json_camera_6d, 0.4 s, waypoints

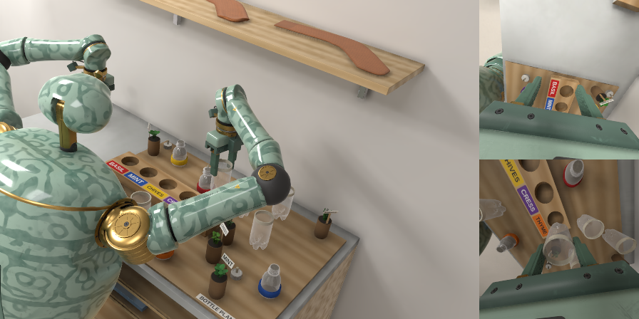R -49 24 1331, -14 84 52, 72 -28 64, 53. L -457 -149 1499, -15 84 53, 59 -36 73, 67. Base. Camera 929, 15 -84 -52
{"right": {"position": [-0.049, 0.024, 1.331], "rotation": [-0.684, -0.461, 0.566, 0.717, -0.280, 0.638], "gripper": 0.053}, "left": {"position": [-0.457, -0.149, 1.499], "rotation": [-0.796, -0.416, 0.439, 0.587, -0.357, 0.727], "gripper": 0.067}, "base": [0.000, 0.000, 0.000]}

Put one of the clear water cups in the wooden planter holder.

{"right": {"position": [-0.071, 0.046, 1.356], "rotation": [-0.682, -0.470, 0.561, 0.717, -0.278, 0.639], "gripper": 0.052}, "left": {"position": [-0.457, -0.149, 1.499], "rotation": [-0.796, -0.416, 0.439, 0.587, -0.357, 0.726], "gripper": 0.067}, "base": [0.000, 0.000, 0.000]}
